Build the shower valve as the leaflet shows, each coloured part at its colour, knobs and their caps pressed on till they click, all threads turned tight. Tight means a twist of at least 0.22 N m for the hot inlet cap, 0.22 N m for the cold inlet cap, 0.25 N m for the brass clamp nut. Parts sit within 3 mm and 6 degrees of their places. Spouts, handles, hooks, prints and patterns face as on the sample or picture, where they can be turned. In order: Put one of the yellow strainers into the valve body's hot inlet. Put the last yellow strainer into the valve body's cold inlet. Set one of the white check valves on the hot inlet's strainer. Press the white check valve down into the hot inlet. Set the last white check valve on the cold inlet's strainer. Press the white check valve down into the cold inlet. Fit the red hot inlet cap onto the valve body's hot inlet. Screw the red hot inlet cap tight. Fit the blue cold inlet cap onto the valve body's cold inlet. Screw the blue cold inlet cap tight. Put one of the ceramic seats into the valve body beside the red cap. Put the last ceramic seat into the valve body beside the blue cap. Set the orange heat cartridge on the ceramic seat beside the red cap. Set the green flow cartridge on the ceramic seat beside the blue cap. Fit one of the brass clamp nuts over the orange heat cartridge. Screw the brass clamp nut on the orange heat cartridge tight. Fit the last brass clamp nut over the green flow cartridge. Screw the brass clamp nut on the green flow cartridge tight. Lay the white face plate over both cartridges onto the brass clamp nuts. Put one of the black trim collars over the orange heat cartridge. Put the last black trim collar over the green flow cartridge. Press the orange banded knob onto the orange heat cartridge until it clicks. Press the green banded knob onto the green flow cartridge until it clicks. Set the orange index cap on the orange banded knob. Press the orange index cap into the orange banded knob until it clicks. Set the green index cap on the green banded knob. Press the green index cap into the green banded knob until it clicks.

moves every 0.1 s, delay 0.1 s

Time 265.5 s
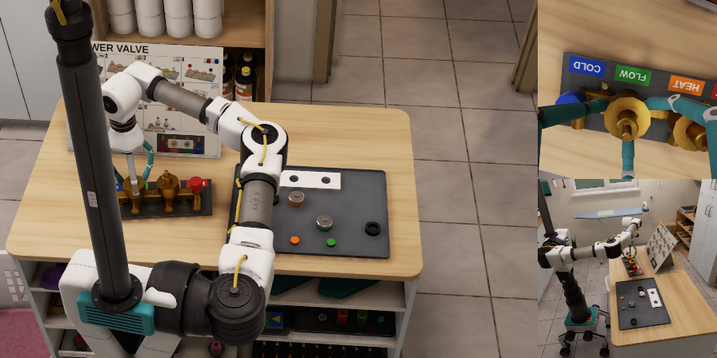C548 R418863570500600500593500464050t500469699i527515699m473516699e499795533

R498499499500577499500
R499499499500577499500
R498499499500577499500
R498499499500577500500
R498499499500577500500
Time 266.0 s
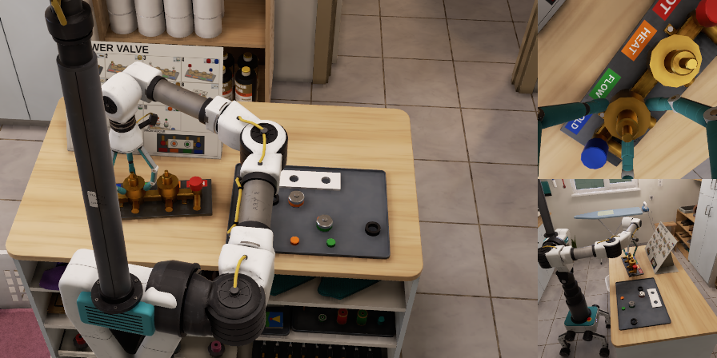C548 R418863570500600500511500401050t500468699i527515699m473516699e499794533

R499499499500577500500
R499499499500573500500
R499499499500553500500i477492494m517483494
Ri475496494m515479494
R498498500500511500500i474500494m513476494
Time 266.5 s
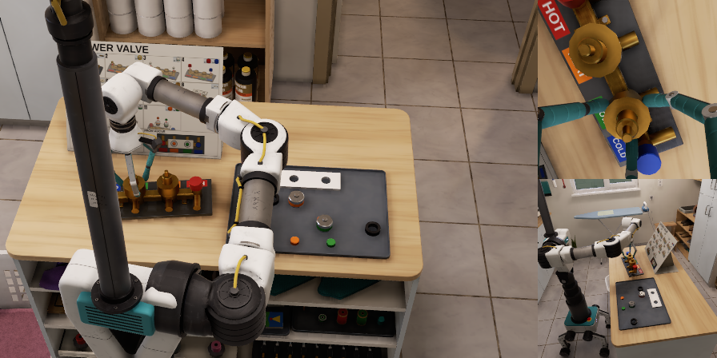C548 R418863570500600500420500439050t500469699i529509699m477521699e500794533

Ri473501494m512474493
hold
Ri473502494m511473493
R499499500t500508499i488499498m508490498
Rt500501500i501499500m501501500
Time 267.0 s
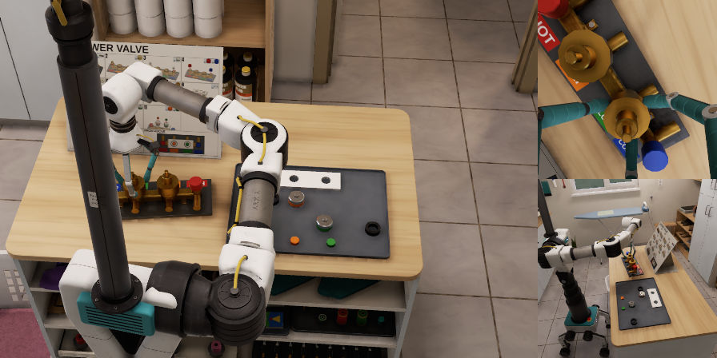C548 R418863569500600500416500446050t500468699i528512699m476520699e499793532

Rt500499500i502499500m500501500
Rt500499500m498500500
Rt500498500i501500500m498500500
Rt500497500i501501500m497501500
Rt500491500i507507500m491502500
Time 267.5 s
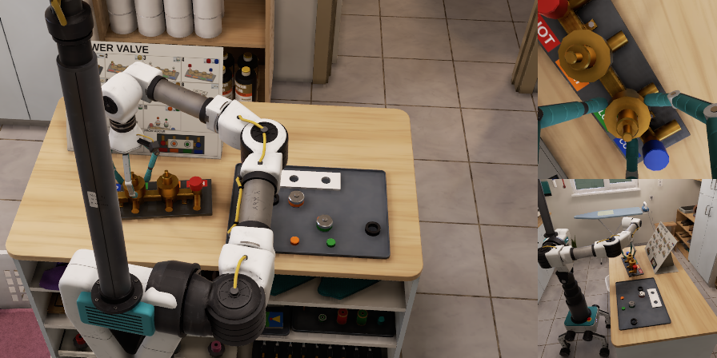C548 R418863570499600500415499447055t500466699i531512699m474522699e499793532

Rt500487500i511511500m486503500
Rt500486500i512511500m485504500
Rt500492500i507507500m490503500
Rm495501500
hold
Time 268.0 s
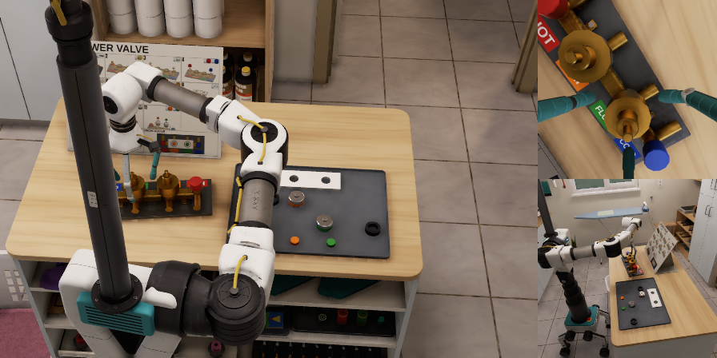C548 R418863570499600500415500447088t500449699i544524699m458526699e499793532

R498495499i500501500
R498489499
R503479500500499499500
R511468500500496499500
R526464502500494500500
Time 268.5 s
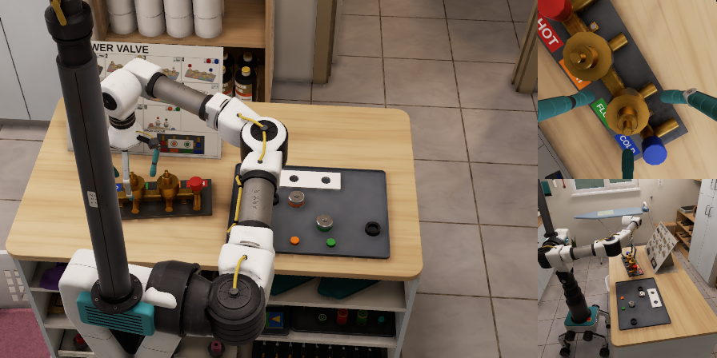C548 R419859570500600500415500447089t500449699i544525699m456526699e499792532

R543467503500491500500
R556475505500489500500
R564483506500487500500
R566490506500486500500
R567496506500485500500
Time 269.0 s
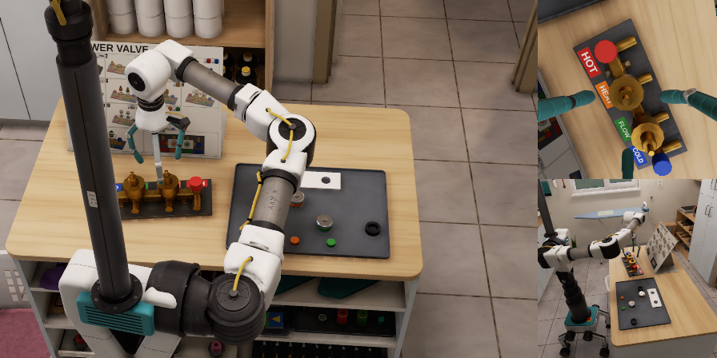C548 R438848573500600500424500435089t500449699i544526699m456526699e513786529

R567500506500484499500
R567503506500483499500
R567505506500483499500
R567506506500483499500
R566508506500482499500
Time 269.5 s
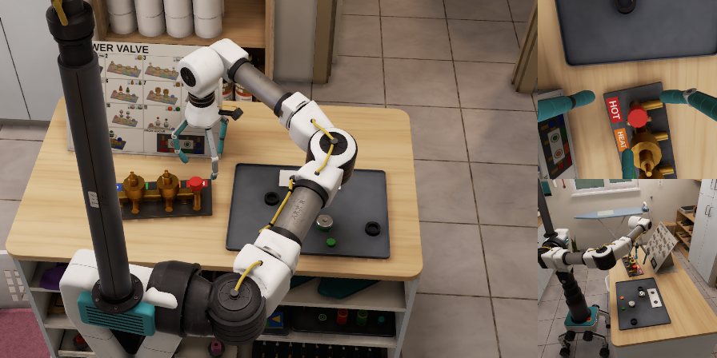C548 R467849576500600500441500419089t500449699i544526699m456526699e533788521

R566509506500482499500
R566512506500482500500
R566513506500483500500
R565515506500483500500
R564516506500483499500
